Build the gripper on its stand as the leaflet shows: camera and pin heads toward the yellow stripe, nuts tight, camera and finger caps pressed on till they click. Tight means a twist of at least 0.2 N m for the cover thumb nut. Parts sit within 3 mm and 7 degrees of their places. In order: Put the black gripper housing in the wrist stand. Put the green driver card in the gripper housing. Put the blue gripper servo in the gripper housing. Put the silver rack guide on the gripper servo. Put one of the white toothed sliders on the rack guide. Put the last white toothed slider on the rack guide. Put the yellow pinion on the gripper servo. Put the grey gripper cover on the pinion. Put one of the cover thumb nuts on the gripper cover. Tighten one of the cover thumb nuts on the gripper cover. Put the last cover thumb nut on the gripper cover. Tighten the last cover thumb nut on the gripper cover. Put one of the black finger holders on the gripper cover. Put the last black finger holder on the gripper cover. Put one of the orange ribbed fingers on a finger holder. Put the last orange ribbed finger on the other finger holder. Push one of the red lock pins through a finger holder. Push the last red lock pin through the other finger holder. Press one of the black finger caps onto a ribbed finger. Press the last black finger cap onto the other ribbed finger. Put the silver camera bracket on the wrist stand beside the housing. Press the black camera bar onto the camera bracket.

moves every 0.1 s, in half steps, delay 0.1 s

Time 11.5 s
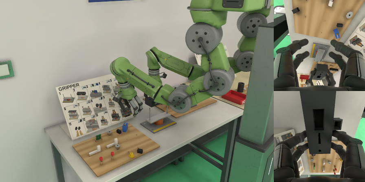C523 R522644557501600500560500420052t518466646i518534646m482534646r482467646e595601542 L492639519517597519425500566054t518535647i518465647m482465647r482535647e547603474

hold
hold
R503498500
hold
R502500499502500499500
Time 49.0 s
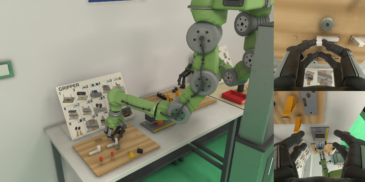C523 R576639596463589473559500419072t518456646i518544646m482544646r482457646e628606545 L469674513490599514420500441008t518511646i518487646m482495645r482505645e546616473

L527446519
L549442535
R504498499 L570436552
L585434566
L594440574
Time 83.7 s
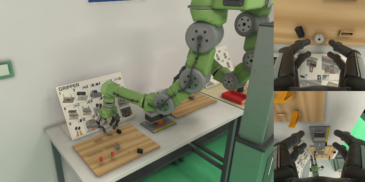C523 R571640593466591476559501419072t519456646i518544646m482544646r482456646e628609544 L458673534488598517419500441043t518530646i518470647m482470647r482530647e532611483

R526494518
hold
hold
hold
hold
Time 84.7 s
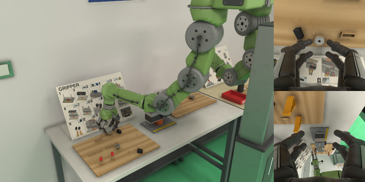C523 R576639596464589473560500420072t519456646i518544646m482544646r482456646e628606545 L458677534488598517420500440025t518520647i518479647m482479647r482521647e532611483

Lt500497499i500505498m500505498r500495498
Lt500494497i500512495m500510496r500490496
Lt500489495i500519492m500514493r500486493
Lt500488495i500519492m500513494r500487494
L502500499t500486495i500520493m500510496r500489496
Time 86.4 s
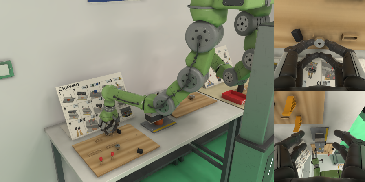C523 R576639596464589473560500420072t519456646i518544646m482544646r482456646e628606545 L458678534488598517420500440020t518518646i518482646m482494642r482505642e532611484

L537428515498470497500
L569420528497450492500
L597418542497432490500
L613426550497422490500
L623434552496414491500
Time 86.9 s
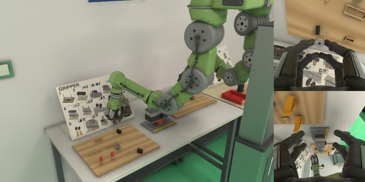C523 R576639596464589473560500420072t519456646i518544646m482544646r482456646e628606545 L473660540487599510449502414020t518518646i518482646m482494642r482505642e541611485

L624438554494408492500
L624442554495406494500
L627444554495404496500
L628448556494406499500
R503498498 L632452558494406502500
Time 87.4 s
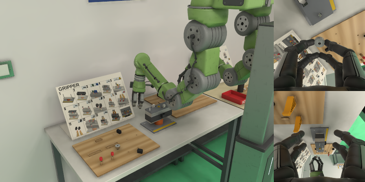C523 R576640596464589473560500420072t519456646i518544646m482544646r482456646e628606545 L505645553488599496527500404020t518518646i518482646m482494642r482505642e548607493

L632462558495410504500
L631476553494414505500
L618498546495428506500
L597518539496442505500
L562534526498458504500
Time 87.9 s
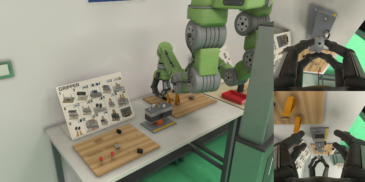C523 R576639596464589473560500420072t519456646i518544646m482544646r482456646e628606545 L537640566490598483584499446020t518518646i518482646m482494642r482505642e556596504

L528538511500474503500
L508526501501488502500
hold
hold
hold
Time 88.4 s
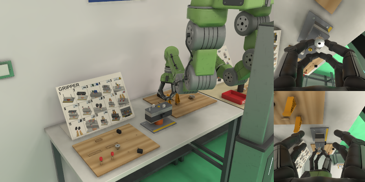C523 R576640596464589473560500420072t519456646i518544646m482544646r482456646e628606545 L543646569491598481592501460020t518518646i518482646m482494642r482505642e557599506

L500500497
L500504497502500499500
L500508497
L499510496
L499510496
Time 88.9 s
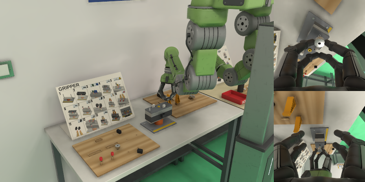C523 R576640596464589473560500420072t519456646i518544646m482544646r482456646e628606545 L543648569492598481592500460020t518518646i518482646m482494642r482505642e557601505

L500510497502500499500
L500510497
L500510497
L500510497
hold
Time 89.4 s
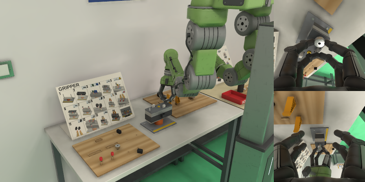C523 R576639596464589473560500420072t519456646i518544646m482544646r482456646e628606545 L543651569492598482592500460020t518518646i518482646m482494642r482505642e557603505

hold
hold
L499500498498526501500
L496500501498554501500
L492500503498584501500
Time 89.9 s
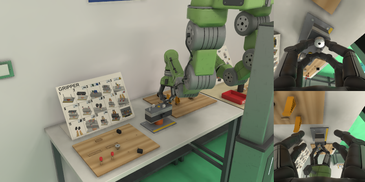C523 R576640596464589473560500420072t519456646i518544646m482544646r482456646e628606545 L542651569488598483583500445019t518517646i518482646m482494642r482505642e557603504

L492500506500604500500
L493500508500616500500
L496500511500618500500
L498502511500618500500
L501500512500618500500
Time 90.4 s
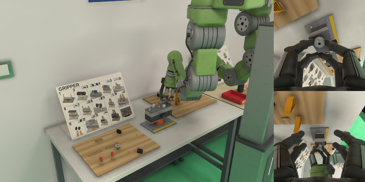C523 R576639596464589473560500420072t519456646i518544646m482544646r482456646e628606545 L540651573479598500500500400019t518518646i518482646m482494642r482505642e559606498

L504500509500618500500
L507502510500618500500
L510500507500616500500
L512500506502616499500
L514502502502616499500
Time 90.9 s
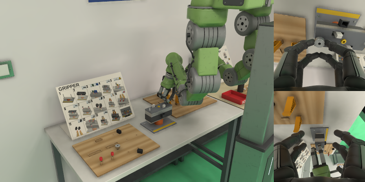C523 R576639596464589473560500420072t519456646i518544646m482544646r482456646e628606545 L542651576489598517414500449019t518518646i518482646m482494642r482505642e558607491

L514500499502618499500
L515500496500616500500
L514500495500618500500
L514502492500616500500
L512500489500616500500
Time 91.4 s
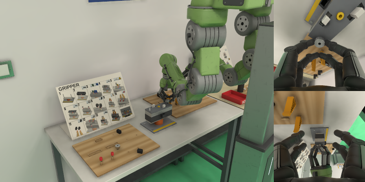C523 R576639596464589473560500420072t519456646i518544646m482544646r482456646e628606545 L546651577510598518413500549019t518518646i518482646m482494642r482505642e556605491

L510500487500616500500
L509500486499618498500
L505500484499618498500i499519493
L502500483500618500500
L499500483502618499500i499519493
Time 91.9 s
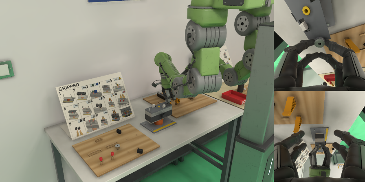C523 R576640596464589473560500420072t519456646i518544646m482544646r482456646e628606545 L548651573520598500498500600019t518518646i518482646m482494642r482505642e554598498

L498500484500616500500i499520493
L493500485500616500500i499519493
L492500486500618500500t501486494i499520492
L489500488500618500500i499520492
L488500491500618500500i499520492
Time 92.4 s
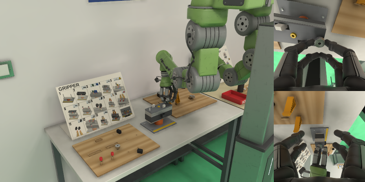C523 R576639596464589473560500420072t519456646i518544646m482544646r482456646e628606545 L546651569511598482585500553019t519518646i518482646m482494642r482505642e554589504

L487500492500618500500
L486500495500614500500
L489500498500596500500
L492500499500574500500
L496500498500542500500
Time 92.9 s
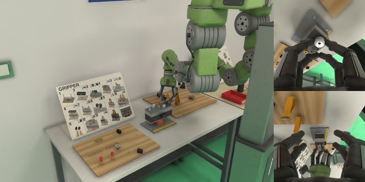C523 R576639596464589473560500420072t519456646i518544646m482544646r482456646e628606545 L543651569493598481594500467019t519518646i518482646m482494642r482505642e557584504

hold
L500500497500502500500
hold
Lt499490497i500515495m500506498r500495498
Lt500496499i500505498m500502499r500498499
Lt500501500i500499500m500499500r500501500
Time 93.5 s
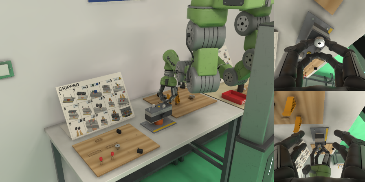C523 R576639596464589473560500420072t519456646i518544646m482544646r482456646e628606545 L543651569492598481592500460022t519518646i518481647m482493643r482506643e557584504

L500498497i500499500r500501500
L500498497500496500500t500502500i500499500m500498500r500502500
L503496498500474500500t500502500i500498500m500498500r500502500
L506494498500446500500t500502500m500498500r500502500
L510494497500416500500t500501500
L513494498500394500500m500493502r500508502
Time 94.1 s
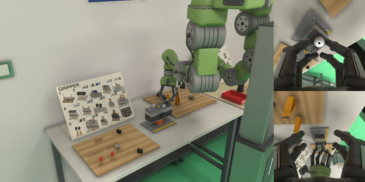C523 R576639596464589473560500420072t519456646i518544646m482544646r482456646e628606545 L544650569498598479600500494027t519521646i518478647m482490643r482509643e556585505

L514496499500384500500m500491503r500510503
L511496502500382500500m500491503r500510503
L511498504502380499500m500494502
L510498507500380500500m500496501r500504501
L507500510500382500500
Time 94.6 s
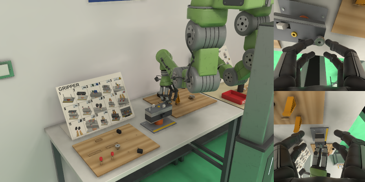C523 R576639596464589473560500420072t519456646i518544646m482544646r482456646e628606545 L548650571517598489555500584027t519521646i518478647m482480646r482520646e553593502

L504498512500382500500
L501500512500380500500
L498500511500380500500
L497500510500380500500
L494498509500380500500
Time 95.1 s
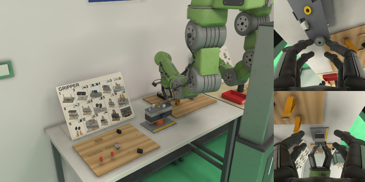C523 R576639596464589473560500420072t519456646i518544646m482544646r482456646e628606545 L548650575518598509454500589027t519521646i518478647m482479646r482521646e554603495

L490500507500380500500
L489500506501380502500
L487498502501380502500
L487498500500382500500
L486500498500380500500
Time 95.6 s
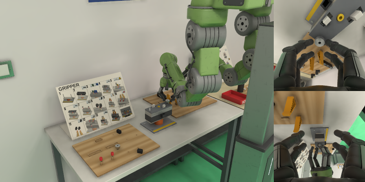C523 R576639596464589473560500420072t519456646i518544646m482544646r482456646e628606545 L544650577500598520400500503027t519521646i518478647m482479646r482521646e557608490

L488500497500382500500
L487498492500380500500
L490498490500380500500
L492500486501380502500
L493502485501380502500
